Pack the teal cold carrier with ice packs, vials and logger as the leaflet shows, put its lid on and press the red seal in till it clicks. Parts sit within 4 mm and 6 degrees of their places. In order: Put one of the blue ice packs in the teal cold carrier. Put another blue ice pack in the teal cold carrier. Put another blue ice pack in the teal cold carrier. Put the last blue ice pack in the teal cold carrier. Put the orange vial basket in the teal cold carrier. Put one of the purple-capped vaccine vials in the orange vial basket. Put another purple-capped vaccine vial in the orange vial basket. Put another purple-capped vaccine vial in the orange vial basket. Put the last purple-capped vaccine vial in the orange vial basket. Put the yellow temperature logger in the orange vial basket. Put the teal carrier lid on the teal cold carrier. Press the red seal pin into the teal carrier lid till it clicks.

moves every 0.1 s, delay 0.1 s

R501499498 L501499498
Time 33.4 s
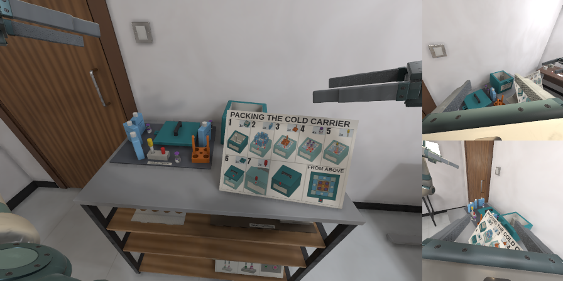C536 R567535348430534563567502574128e651575262 L430510364567527569574480436128e358571312 E522536

R501498498 L501497498
R501494498e500496501 L501494498e500495500
R501489499e499490501 L500488498e500490500
R500482499e499484501 L500482498e501484501
R500477499e499478500 L500476498e501478501
R500471498e500473500 L501471498e500472500
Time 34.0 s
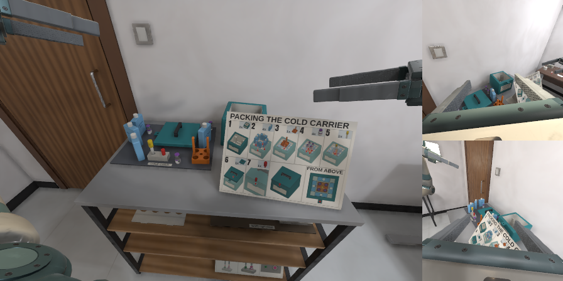C536 R567535348430534563567502574128e651575262 L430510364567527569574480436128e357571312 E522536

R501466498e500469501 L501466499e498466497
R501463498e499466503 L501462499e496462496
R501465498e499468502 L500464498e497465497
R500468498e499470501 L500468498e499469499
R500470498e500472500 L501470498e501472501
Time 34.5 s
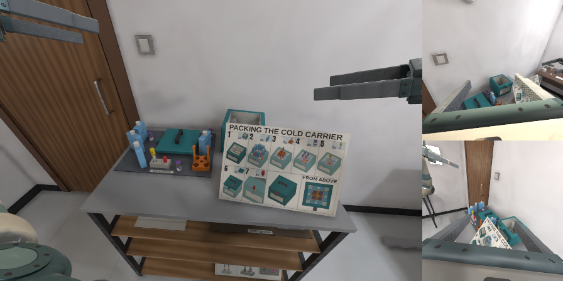C536 R567534348430534563567502574128e651574262 L430508364567527569574480436128e357569311 E522536

R500469499e500471501 L501469498e500470500
R501472499e500473501 L501471498e500473500
R501473498e500475501 L501473498e499474499
R501478498e500479500 L501478498e501479501
R501477498e499479500 L501477498e500479500
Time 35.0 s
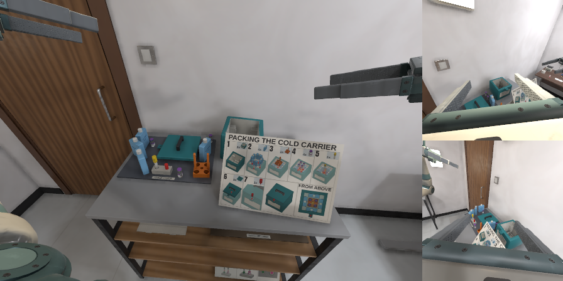C536 R567533348430534563567502574128e651573262 L430508364567527569574480436128e357568311 E522536

R501475499e499477500 L501475498e501477500
R501472498e499474501 L500472498e500473500
R500472498e499474501 L500472498e500473500
R500472498e500474500 L500472498e500473500
R500472498e500473500 L501472498e500473500
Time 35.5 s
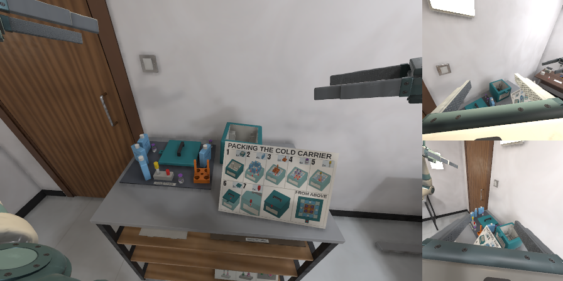C536 R567534348430534563567502574128e651574262 L430508364567527569574480436128e357569311 E522536

R501473498e500474500 L501472498e501473501
R501472498e500474501 L501472498e500473500
R501474498e499477501 L501474498e500475500
R501474498e499476501 L501473498e500475500
R501472498e499474501 L501472498e500473500
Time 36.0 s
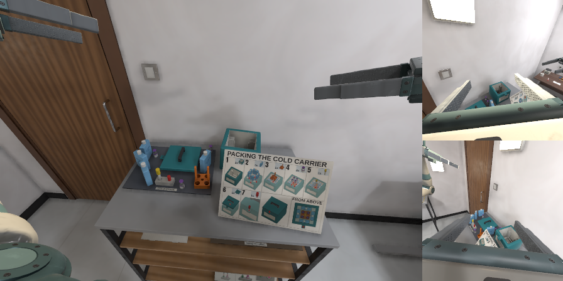C536 R567533348430534563567502574128e651573262 L430508364567527569574480436128e357569311 E522536

R501472498e500473500 L501472498e500473501
R501475498e500476500 L501475498e500476500
R501480498e500480499 L500479498e502482503
R500486499e500486499 L500485498e504488504
hold
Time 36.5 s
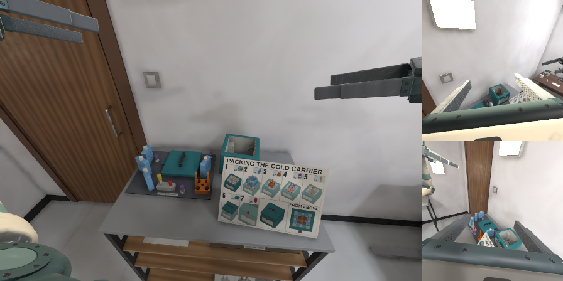C536 R567534348430534563567502574128e651573262 L430508364567527569574480436128e357569311 E522536

hold
R501498498
L501498498
hold
hold
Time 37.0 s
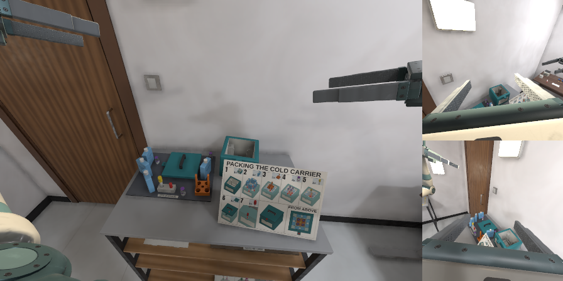C536 R567535348430534563567502574128e652575261 L430510364567527569574480436128e358571312 E522536

hold
B501502504
B504508513
B507516526
B510524538
B513531549
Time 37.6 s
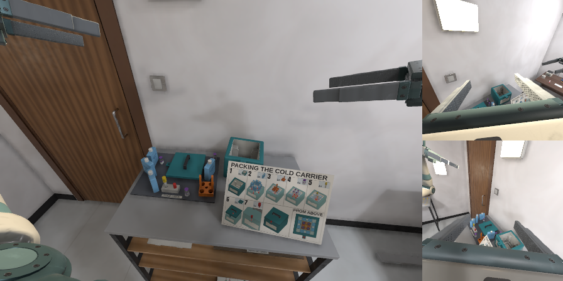C536 R567535348430533563567502574128e650575263 L430509364567527569574481436128e356571313 E522536

B516537559
B517541567
B518545573
B519547577
B519548579
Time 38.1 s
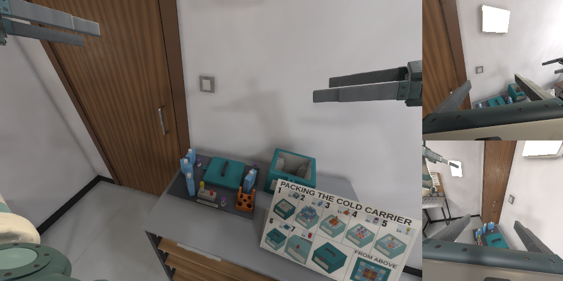C536 R567535348430534563567502574128e651574261 L430510364567528569574480436128e357571312 E522536

B519548579
B519547576
B518544571
B516540565
B514535557
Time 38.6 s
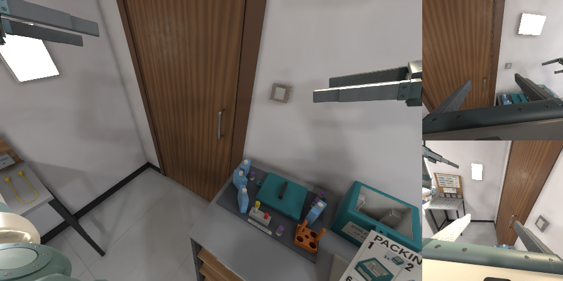C537 R567535347430534563567502574128e652574260 L430510364567527569574480436128e358571311 E522536

B512528547
B509521535
B506514523
hold
hold
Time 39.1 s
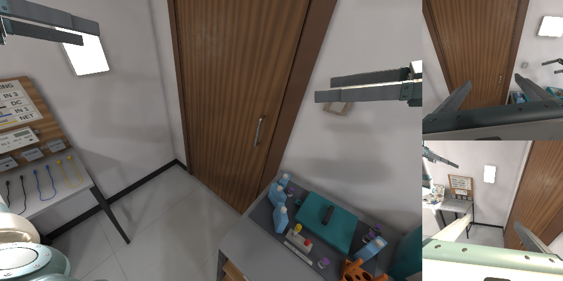C537 R567535347430534563567502574128e653574260 L431510363567527569574480436128e359570311 E522536

hold
hold
hold
hold
hold
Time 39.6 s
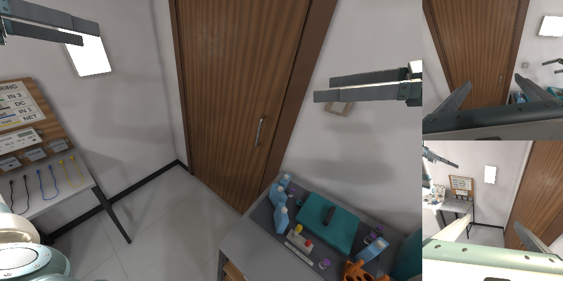C536 R567535348430534563567502574128e651574262 L430510364567527569574480436128e357571312 E522536

hold
hold
hold
hold
hold
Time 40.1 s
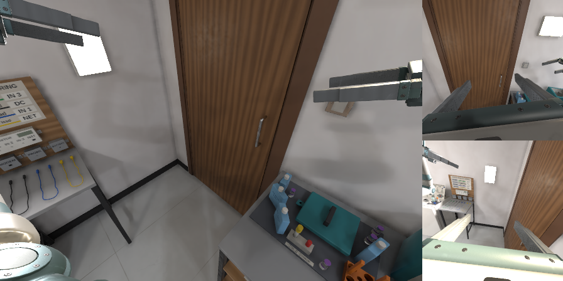C536 R567535348430534563567502574128e651574261 L430510364567527569574480436128e357571312 E522536

hold
E494501
E474503
E443507
E409512
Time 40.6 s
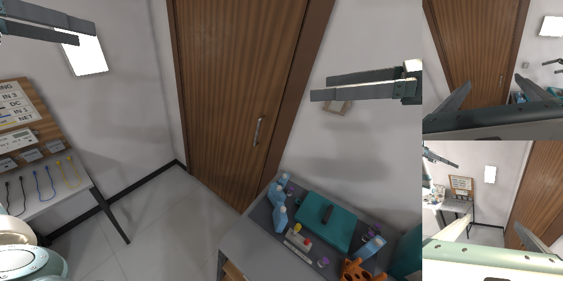C537 R563535349428534561565502576128e651574266 L426510362565527571576480438128e355571308 E521536

E379516
E360518
E354519
E362517
E383515
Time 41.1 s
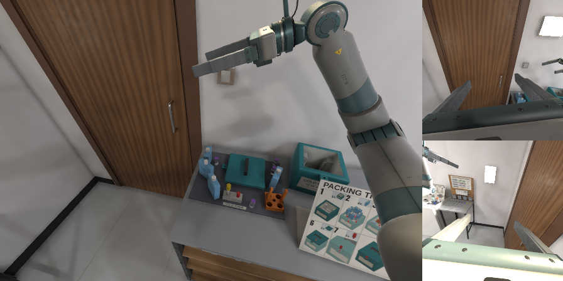C541 R484533364406534509511502599128e603573345 L364508296513527595598480492128e336569211 E486541

E414511
hold
hold
hold
hold
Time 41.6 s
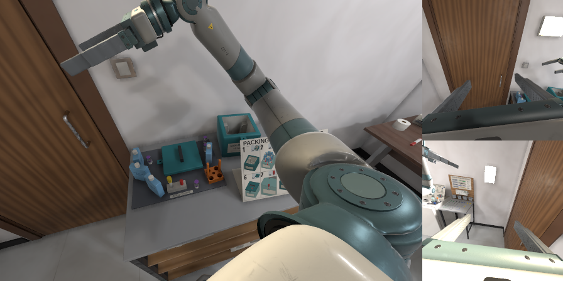C544 R428532344411534468467502594128e544572377 L349507231471527592592480535128e360568143 E461544

hold
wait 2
R501505501502499499486
R500513503504499497500
R497527505509497494500
R495539508513496492500
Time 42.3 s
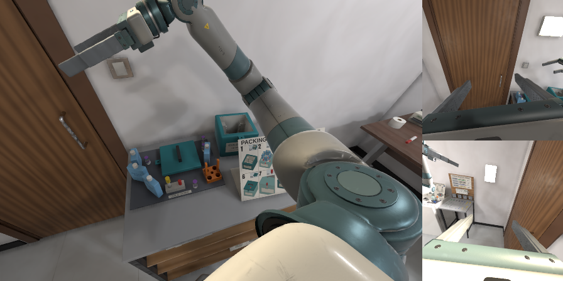C544 R427534344412535468466501594114e543572378 L349507230470527592591480535128e361568142 E460544

R493551511517494489500
R493558513518493488500
R493562514519492487500
R493564513519491486500
R493564513519490485500
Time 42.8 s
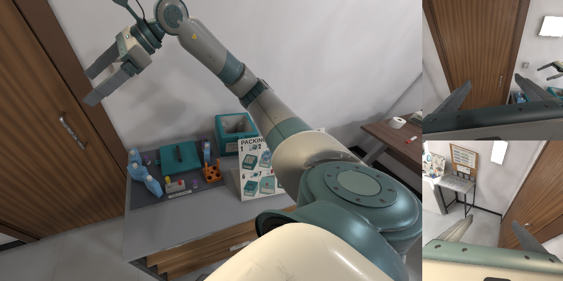C544 R423554348421554471457486589114e540573377 L349507230470527592591480535128e361568142 E460544

R493563514519490485500
R493563515518489485500
R493562514518489485500
R494562514517488485500
R494562514517487485500
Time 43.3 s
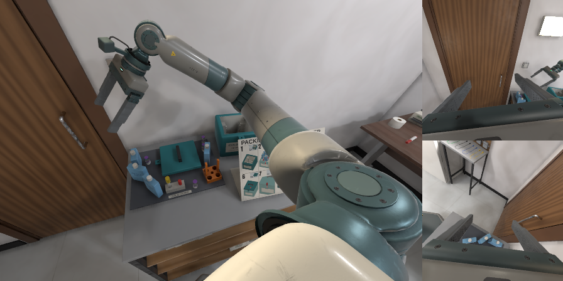C544 R420580354438575477440475576114e533575377 L349507230470527592591480535128e361568142 E460544

R494562515516487484500
R494561515515486484500
R494561515514486484500
R494560514513485484500
R494560515513485483500
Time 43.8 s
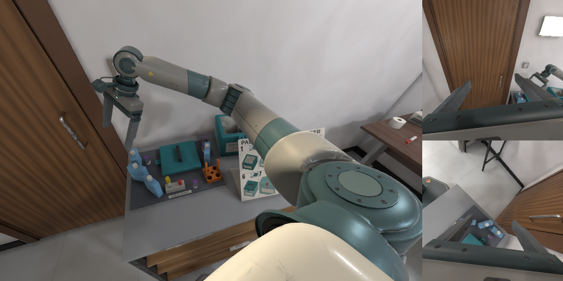C544 R416605360460590485422475557114e522576375 L349507230470527592591480535128e361568142 E460544

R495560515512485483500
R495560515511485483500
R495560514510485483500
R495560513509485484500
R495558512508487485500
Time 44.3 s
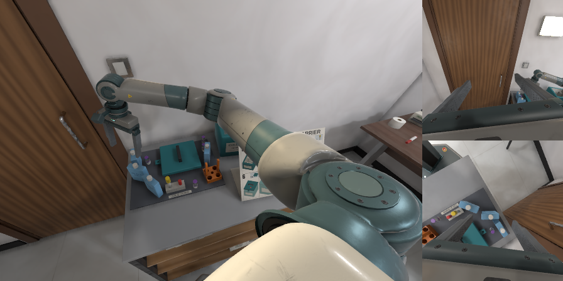C544 R413631366486599494407489535114e508578370 L349507230470527592591480535128e361568141 E460544

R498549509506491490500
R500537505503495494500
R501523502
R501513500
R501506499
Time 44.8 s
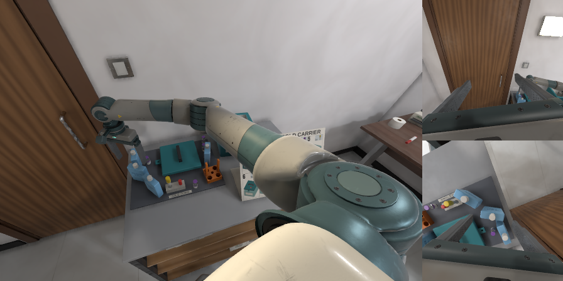C544 R412650369501600500403501523114e497582364 L349507230470527592591480535128e362568141 E460544

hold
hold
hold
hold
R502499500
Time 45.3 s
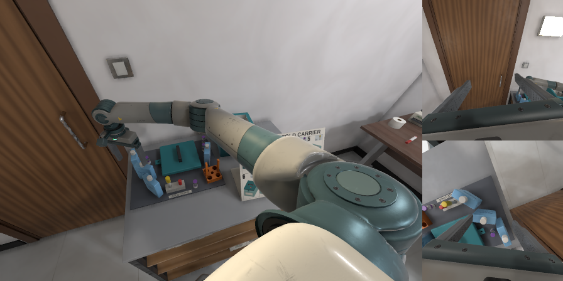C544 R412651369500600500403500523114e497583363 L349507230470527592591480535128e361568142 E460544

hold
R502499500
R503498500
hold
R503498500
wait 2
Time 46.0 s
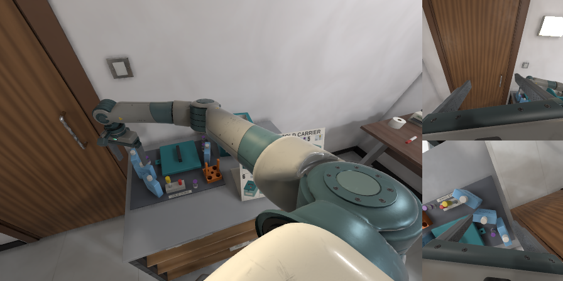C544 R412651369500600500403500523114e497583364 L349507230470527592591480535128e361568141 E460544

hold
R508501501500499500492
R515504502
R522514504
R525523505500499501500
R519528504
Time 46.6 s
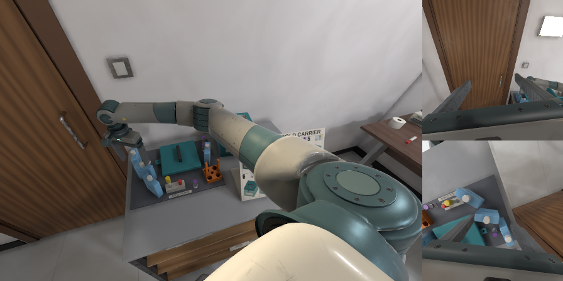C544 R416653370500600500402500522106e501584365 L349507230471527592591480535128e361568142 E460544

R511527502
R504520500
R502512500
R501506499
hold
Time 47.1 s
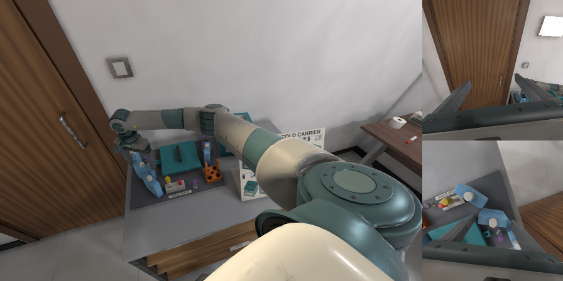C544 R420662371500600500402500521106e505589365 L349507230470527592591480535128e361568141 E460544

R502500500
R502499500500500500460
R502499500500500500460
R501499500500500500460
R501499500500500500490
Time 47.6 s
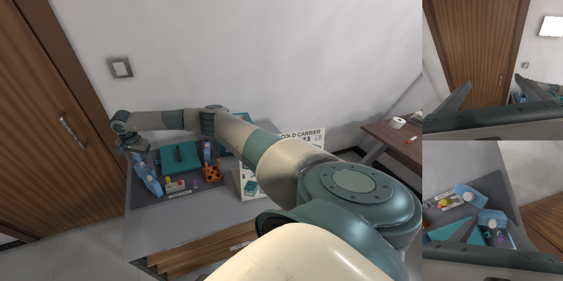C544 R420663371500600500402500521087e505590365 L349507230470527592591480535128e361568141 E460544

R501499500500500500490
R501499500500500500490
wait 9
R501493499
R502485500
R509472503500499500500
R519461507500498500500
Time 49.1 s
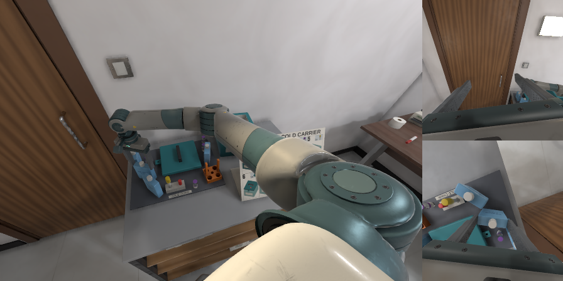C544 R420661371500600500402500521087e505589365 L349507230470527592591480535128e361568141 E460544

R535458514500497500500
R549460519500496500500e544485519
R559466524500495500500
R563470525500495500500
R563472526500495500500
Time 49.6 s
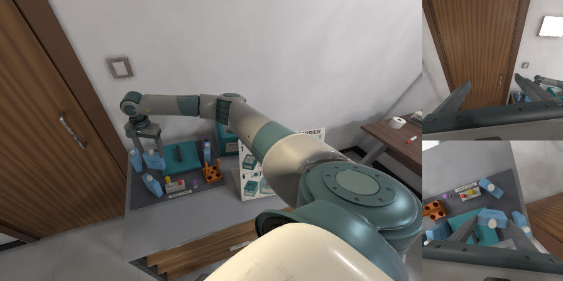C544 R436646377500600500401500516087e519582372 L349507230471527592591480535128e361568141 E460544

R564473526500495500500
R564473525499494500500
R564473526500494499500
R565473525500494499500
R564473526500495499500
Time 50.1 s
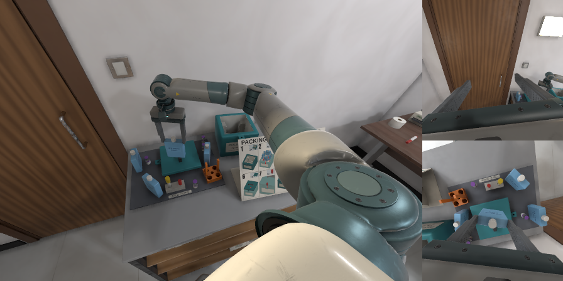C544 R461636388500600500400500508087e543576377 L349507230471527592591480535128e361568141 E460544

R564472526500495500500
R564472526500495500500
R564473525500495500500
R564473525500494500500
R563473525500494500500
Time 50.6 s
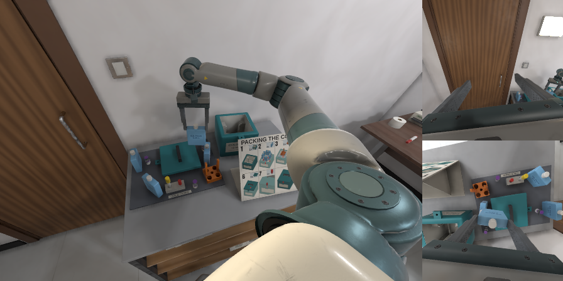C544 R486625399500600500400500501087e566569376 L349507230471527592591480535128e361568141 E460544

R564473526500495499500
R564473526500495499500
R563473525500495500500
R563473525500495500500
R564474525500495500500
